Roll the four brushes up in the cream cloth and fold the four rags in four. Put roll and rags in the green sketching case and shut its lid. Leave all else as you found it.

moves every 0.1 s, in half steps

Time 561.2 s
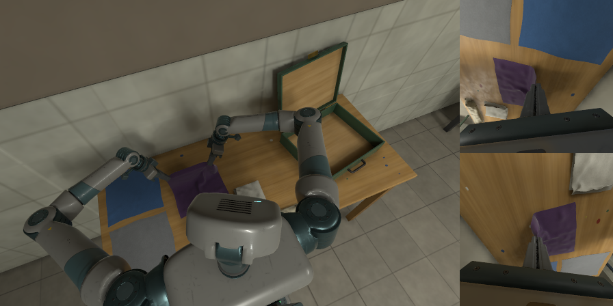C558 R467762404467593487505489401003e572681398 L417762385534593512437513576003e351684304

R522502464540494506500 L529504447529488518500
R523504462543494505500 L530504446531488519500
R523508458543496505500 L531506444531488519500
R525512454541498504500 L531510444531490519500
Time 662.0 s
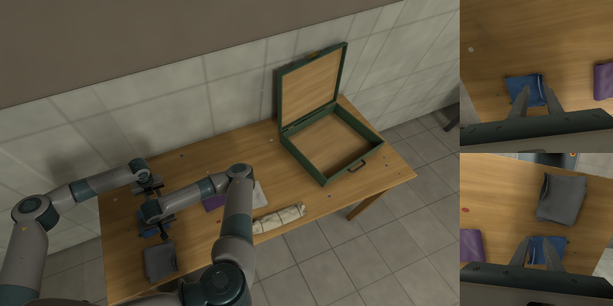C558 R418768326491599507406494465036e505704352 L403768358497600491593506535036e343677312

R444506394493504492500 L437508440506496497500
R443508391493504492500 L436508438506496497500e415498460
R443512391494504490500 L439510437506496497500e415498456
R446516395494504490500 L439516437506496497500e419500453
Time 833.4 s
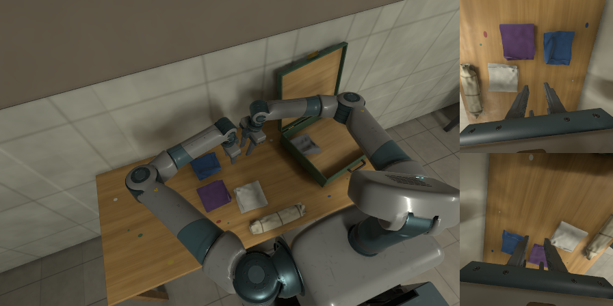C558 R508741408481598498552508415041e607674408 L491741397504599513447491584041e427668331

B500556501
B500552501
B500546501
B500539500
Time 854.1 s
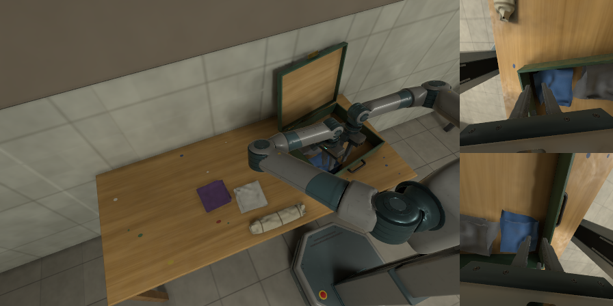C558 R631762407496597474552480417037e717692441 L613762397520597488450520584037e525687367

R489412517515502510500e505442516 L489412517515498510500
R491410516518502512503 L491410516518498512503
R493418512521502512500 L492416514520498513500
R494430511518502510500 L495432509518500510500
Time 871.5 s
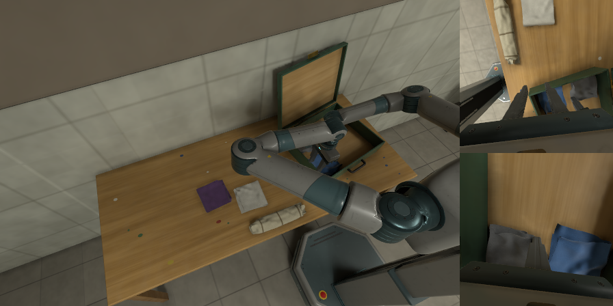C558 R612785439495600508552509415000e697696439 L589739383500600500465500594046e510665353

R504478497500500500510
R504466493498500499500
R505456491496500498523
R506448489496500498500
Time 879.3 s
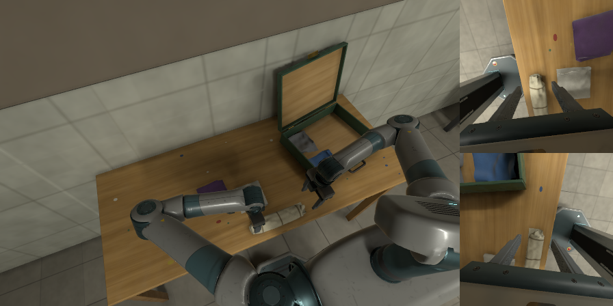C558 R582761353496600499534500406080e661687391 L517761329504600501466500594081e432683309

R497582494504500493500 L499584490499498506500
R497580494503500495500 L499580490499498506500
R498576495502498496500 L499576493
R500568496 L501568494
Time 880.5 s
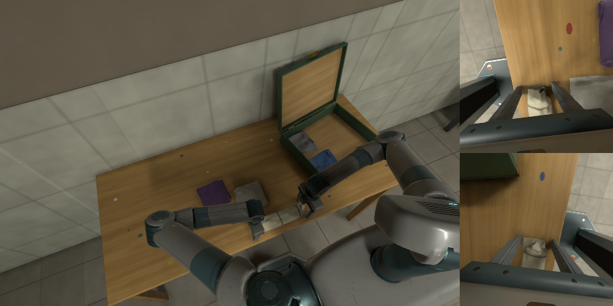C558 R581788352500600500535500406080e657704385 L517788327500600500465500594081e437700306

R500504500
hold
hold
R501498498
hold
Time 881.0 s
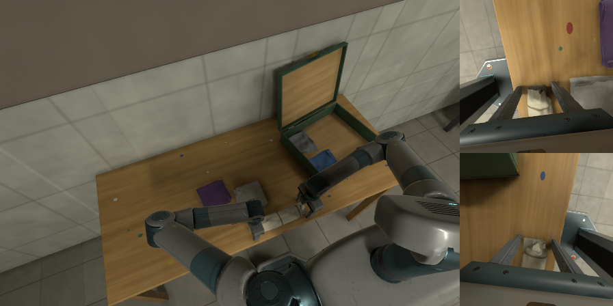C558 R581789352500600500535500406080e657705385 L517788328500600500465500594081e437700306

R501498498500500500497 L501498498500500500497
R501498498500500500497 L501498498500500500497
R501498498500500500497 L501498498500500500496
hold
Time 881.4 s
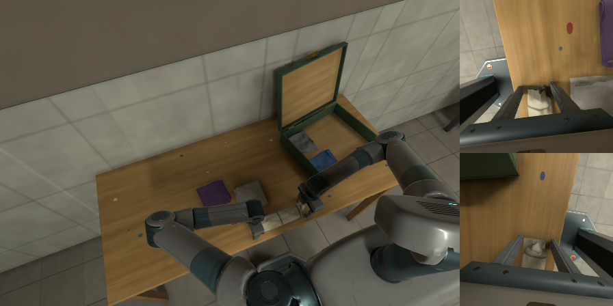C558 R581789352500600500535500406074e657704385 L517788327501600500465500594074e437700306

R501498498500500500497 L501498498500500500497
hold
R498498499500500500497 L501500498500500500497
hold
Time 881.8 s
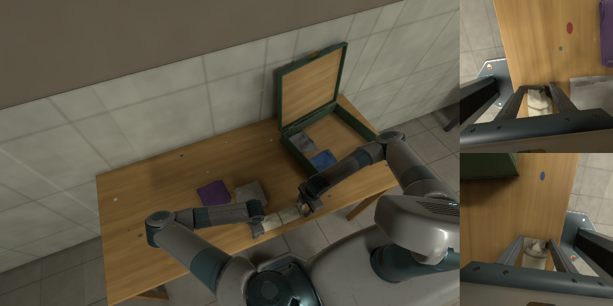C558 R581788352500600500535500406068e657704385 L517788327501600500465500594068e437700306

R499498497500500500497 L499500497500500500497
R501498498
R501498498500500500497 L499498497500500500497
L501498498
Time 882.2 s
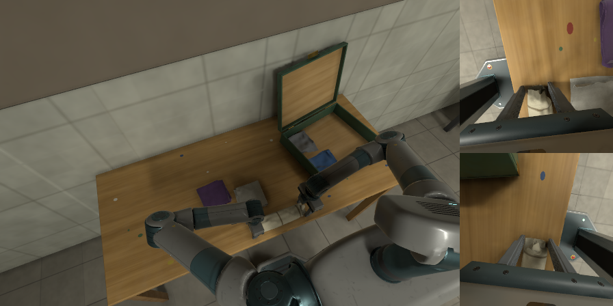C558 R581788352500600500535500406062e657704385 L517788327501600500465500594062e437700306

R501500498502500501497 L501498498500500500497
hold
R501500498500500500497 L500498500502500501496
R501498498
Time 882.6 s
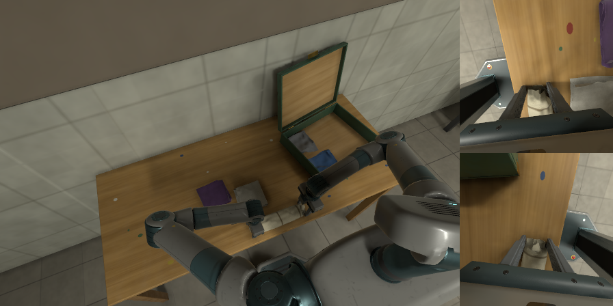C558 R581789352500600500535500406056e657705385 L517788327500600500465500594055e437700306

R501498498500500500497
hold
R501498498500500500497 L501498498500500500497
L501498498500500500497
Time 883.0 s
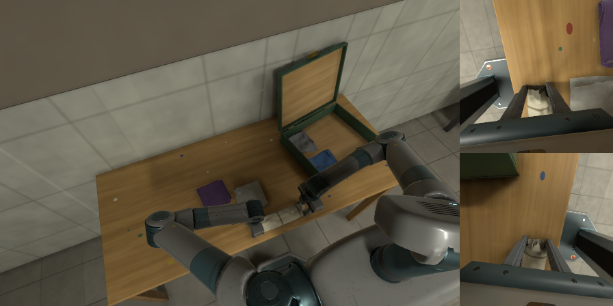C558 R581788352500600500535500406050e657705385 L516788328500600500465500594052e437700306

R501498498500500500497 L501498498500500500497
hold
R501498498500500500497 L501500498500500500497
hold
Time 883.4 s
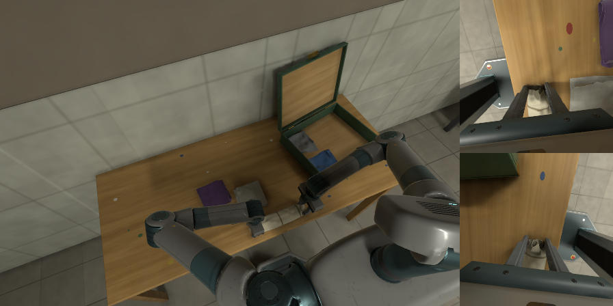C558 R581788352500600500535500406044e657704385 L517788328500600500465500594046e437700306

L501500498500500500497
hold
R500500500500500500497 L501498498500500500497
hold
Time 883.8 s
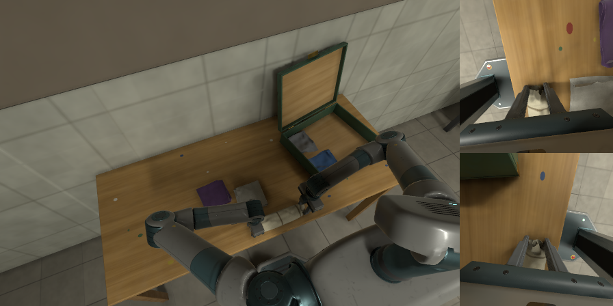C558 R581789352500600500535500406041e657704385 L517788327500600500465500594040e437700306

R501500498500500500497 L501498498500500500497
R499498497
R499498497502500501497e495494504 L501498498500500500497
hold
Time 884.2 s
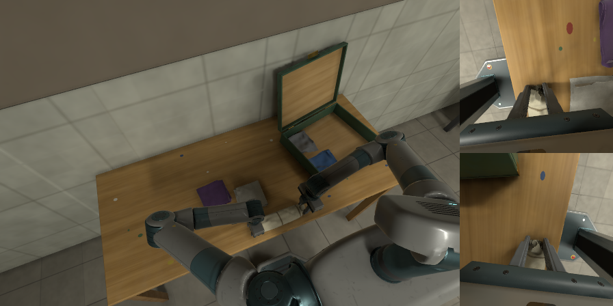C558 R581789352500600500535500406035e657704385 L517788327500600500465500594034e437700306

R501498498
hold
hold
R501500498500500500497 L501498498500500500497
R501498498500500500497 L501500498500500500497
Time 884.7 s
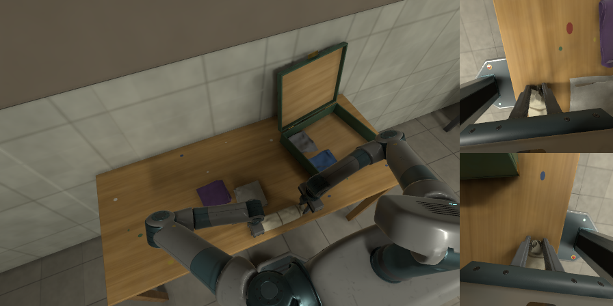C558 R581788352500600500535500406032e657704385 L517788327500600500465500594031e437700306

R501498498500500500497 L501500498500500500497
hold
R501500498500500500497 L501498498500500500497
hold
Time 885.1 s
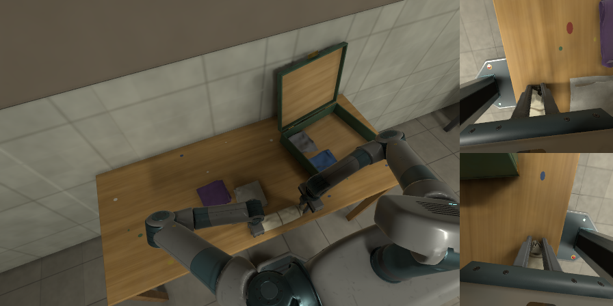C558 R581788352500600500535500406027e657704385 L517788327501600500465500594025e437700306

R501500498500500500497 L501498498500500500497
hold
R499498497500500500497 L501498498500500500497
hold
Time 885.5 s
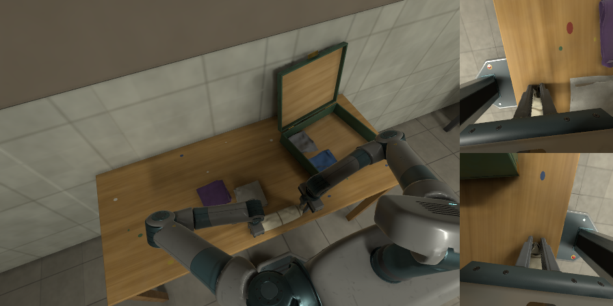C558 R581789352500600500535500406021e657704385 L517788327501600500465500594019e437700306

R499498497500500500497
hold
R500498500500500500497 L501500498502500501497
L501500498502500501497
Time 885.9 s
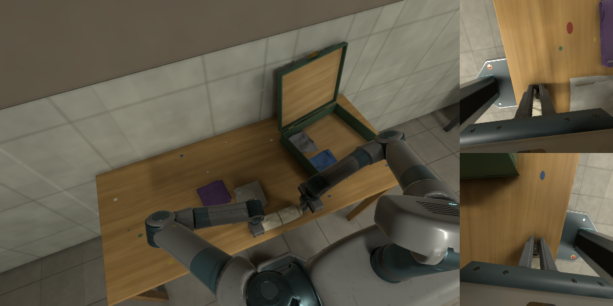C558 R581788352500600500535500406015e657704385 L517788328500600500465500594016e437700306

R500498500500500500497 L501500498500500500497
hold
L498498499500500500497
hold
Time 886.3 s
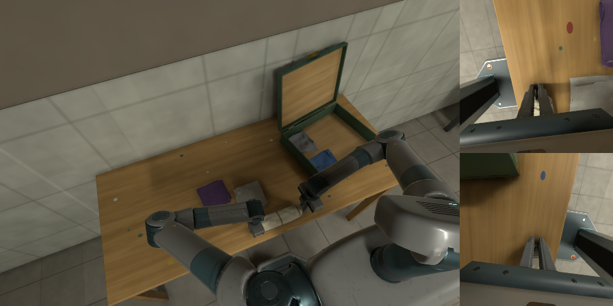C558 R581788352500600500535500406012e657704385 L517788328500600500465500594011e437700306

hold
hold
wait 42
R501500498500500500497 L501498498500500500497
L501498498500500500506
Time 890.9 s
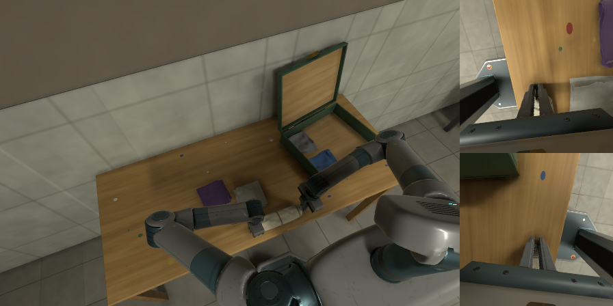C558 R581788352500600500535500406011e657704385 L517788328500600500465500594011e437700306

hold
R501498498500500500497 L501500498500500500506
hold
R501498498500500500503
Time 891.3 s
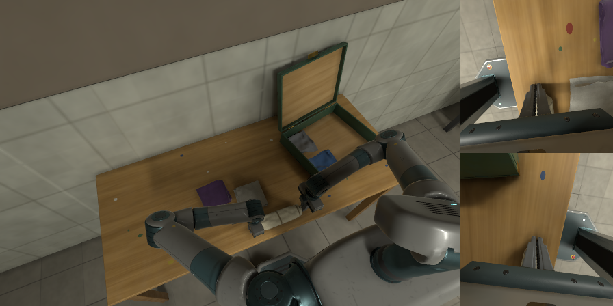C558 R581788352500600500535500406005e657704385 L517788328500600500465500594005e437700306

R501500498500500500497 L501498498500500500506
R501500498500500500497
hold
hold
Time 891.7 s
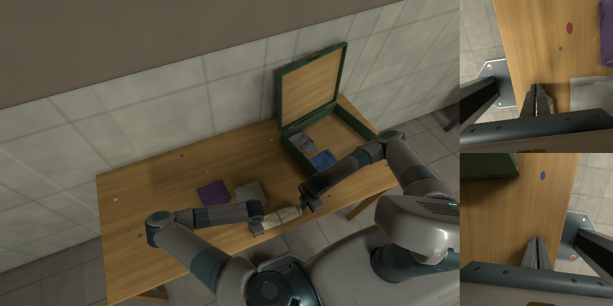C558 R581788352500600500535500406004e657704385 L517788327501600500465500594004e437700306

hold
R499498497500500500506
hold
R499498497500500500506
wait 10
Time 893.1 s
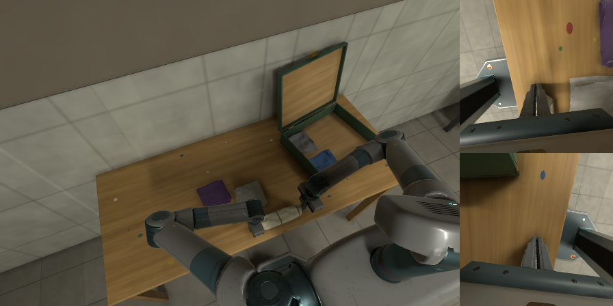C558 R581788352500600500535500406005e657704385 L517788328501600500465500594004e437700306

R501494498 L501494498
R501488498498500499500 L503488499496500500500
R499480497495500497500 L503480499494500499500
R499472497493500496500 L504474500492500498500
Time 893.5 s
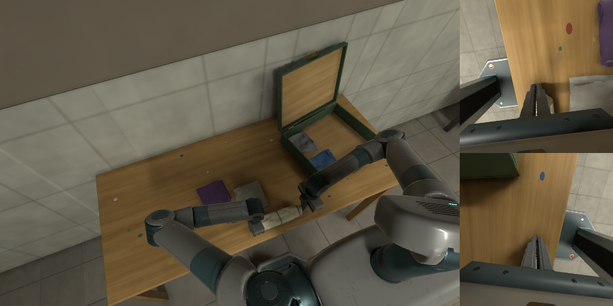C558 R581787352501600498535498406005e657703386 L517786328501600498465502594004e437699307

R499468497489500496500 L503468499490500497500
R499464497487500495500 L503464499487500495500
R499456497483500493500 L503456499482500492500
R498448499477500492500 L502448501477500492500
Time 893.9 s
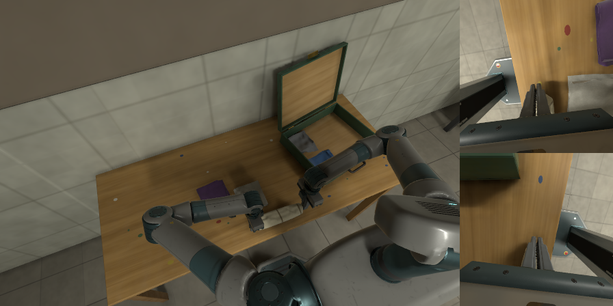C558 R581781351504599490534489407005e656699388 L517780328504599490465511593004e437695308

R500442500474500490500 L500442500474500490500
R500442500471500491500 L500440500472500489500
R500446500475500491500 L500446500475500491500
R498454499479500493500 L500454500480500491500
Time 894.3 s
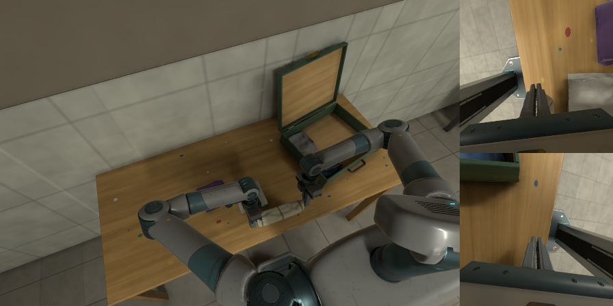C558 R581772352509596475533474409005e655693390 L517771328509596475466526590004e435689310

R499470497 L501470498487500495500
R499484497 Le501486507
hold
R501496498
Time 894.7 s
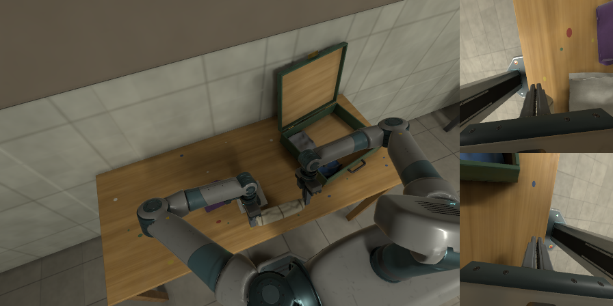C558 R580769352511595471533470411005e654691391 L517769328511595471466531589004e435687311

hold
hold
R498486504 L500486504
R497472510 L497470510
R493452517 L495452518
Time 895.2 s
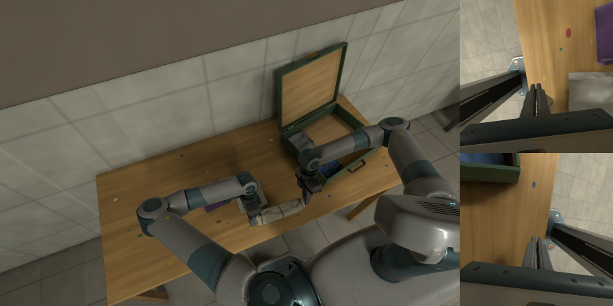C558 R580767353511595471533470411005e654690391 L517767329511595471466531589004e435685312

R493440521 L493440521
R492434523498500499500 L492434523
R491432525 L491432525
R491430525e492452514 L491430525
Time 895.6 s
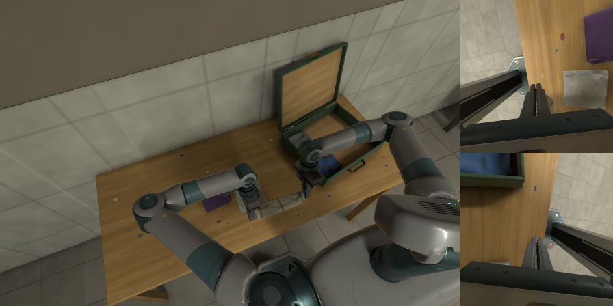C558 R579757357511595471533469411005e654684393 L515757333511595471466531589004e434679313

R489432524 L491432525
R491438520 L491438520
R493450517 L493450517
R497466510 L497468510
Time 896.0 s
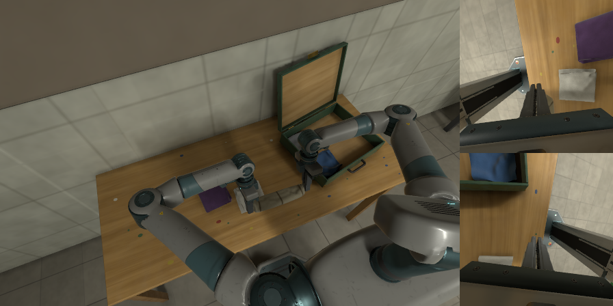C558 R577747360511595471533469411005e653677395 L514747337511595471466531589004e434673314

L500482504
hold
hold
hold
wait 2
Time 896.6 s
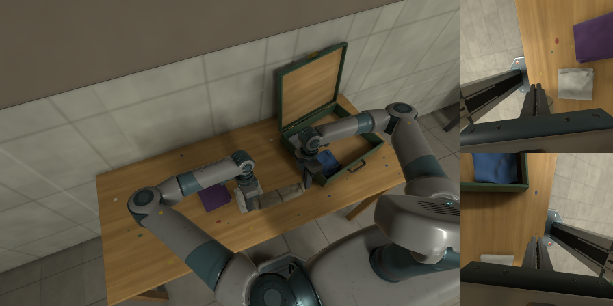C558 R577745361511595471533469411005e653676395 L514745338511595471466531589004e434672314

hold
B500499500
B500498500
B501498500
B501498500
